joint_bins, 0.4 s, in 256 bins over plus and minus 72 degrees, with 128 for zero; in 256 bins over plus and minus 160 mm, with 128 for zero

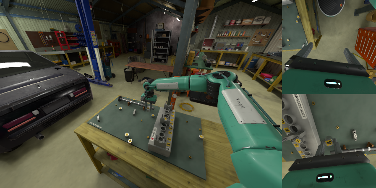R joints 104 34 -118 81 -76 72 -101, 688 -239 178, 1 0 -100, 60 80 1, 29. L joints 160 55 -116 110 -43 110 -91, 378 298 573, -1 0 -100, -57 82 0, 110. Torso joints 720. Base. Head -16 32. Camera 142 -23 673, 82 -23 -53, -27 -96 0

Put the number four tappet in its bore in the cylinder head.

140 148 127 155 125 133 134 0 128 128 128 128 128 128 128 255 128 128 128 128 128 128
